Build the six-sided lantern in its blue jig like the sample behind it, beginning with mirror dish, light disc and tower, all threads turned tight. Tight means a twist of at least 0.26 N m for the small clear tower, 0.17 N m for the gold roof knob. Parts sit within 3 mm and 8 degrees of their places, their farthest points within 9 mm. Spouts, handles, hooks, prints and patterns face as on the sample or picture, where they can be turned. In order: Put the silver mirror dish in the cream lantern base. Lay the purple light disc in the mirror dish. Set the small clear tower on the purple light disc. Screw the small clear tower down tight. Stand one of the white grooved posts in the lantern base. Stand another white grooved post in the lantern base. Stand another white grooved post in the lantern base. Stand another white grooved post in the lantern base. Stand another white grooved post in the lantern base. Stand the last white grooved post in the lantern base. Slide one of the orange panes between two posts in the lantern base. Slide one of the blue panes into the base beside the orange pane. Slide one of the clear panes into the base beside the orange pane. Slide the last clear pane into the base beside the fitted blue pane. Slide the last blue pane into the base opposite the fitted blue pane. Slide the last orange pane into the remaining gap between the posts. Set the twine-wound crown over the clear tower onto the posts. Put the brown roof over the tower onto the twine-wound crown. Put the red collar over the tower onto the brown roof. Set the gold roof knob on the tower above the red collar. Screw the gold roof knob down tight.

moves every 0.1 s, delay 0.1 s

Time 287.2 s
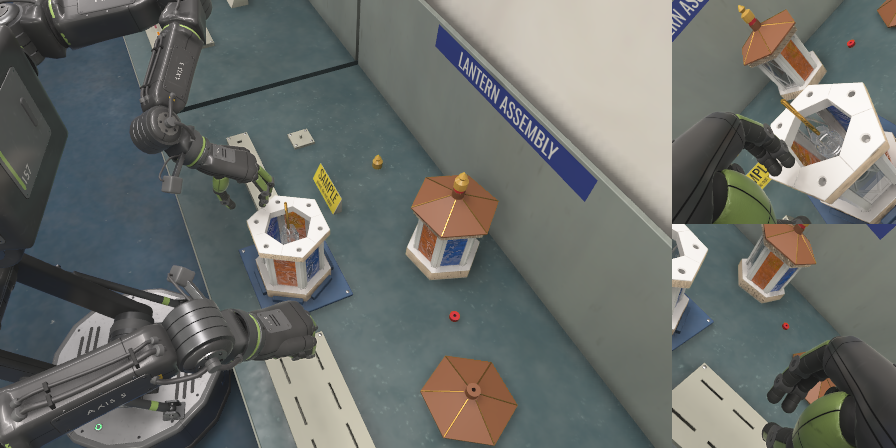C553 R483681329501600499581500559015t515532625i524562626m506562625r490540566l479540559e399625275 L458689407506600502401506488044t515483625i523425625m506424625r490460565l478461558e430625476

L510489553500516502500e466493562
L510488552500516502500e462496555
L511488552500516502500e459498550
L511488553500517502500e458497542
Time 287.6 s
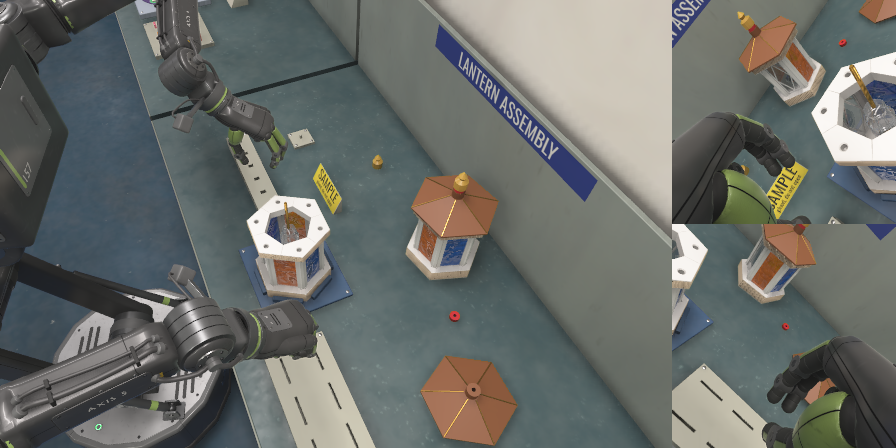C553 R483681329501600499581500559015t515532625i524562626m506562625r490540566l479540559e399624275 L463685430503600500401503512043t515483625i523425625m506424625r490460566l479461559e416622503

L511490552500517502500
L510492549500516502500
L508497537501513501500
L505502524501509500500
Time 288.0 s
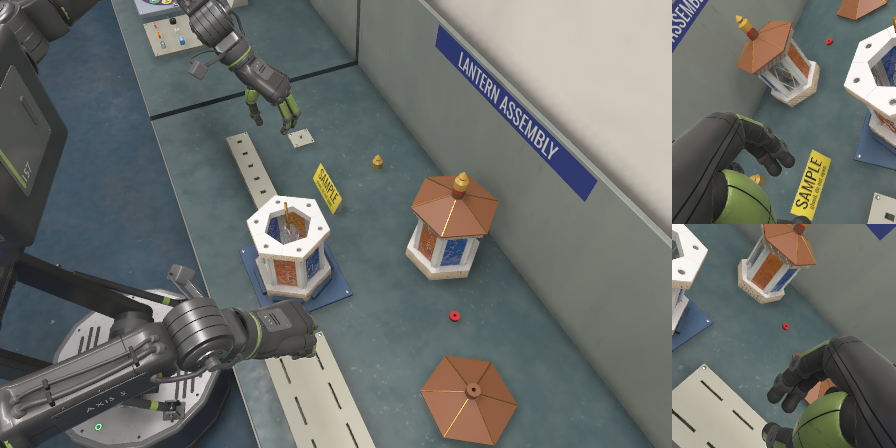C553 R483681329501600499581500559015t515532625i524562626m506562625r490540566l479540559e399624275 L468681452500600499406501535043t515483625i523425625m506424625r490460566l479461559e399622519

L501503511500505500500
L499501503500502500500
hold
hold
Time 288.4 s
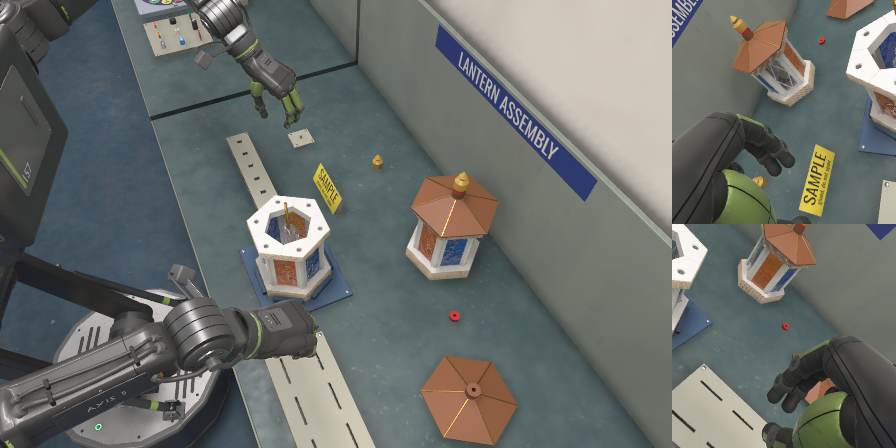C553 R483681329501600499581500559015t515532625i524562626m506562625r490540566l479540559e399624275 L469682456500600499409500542043t515483625i523425625m506424625r490460566l479461559e395623522

hold
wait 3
B502497502
B507490510
L500500499 B515479520
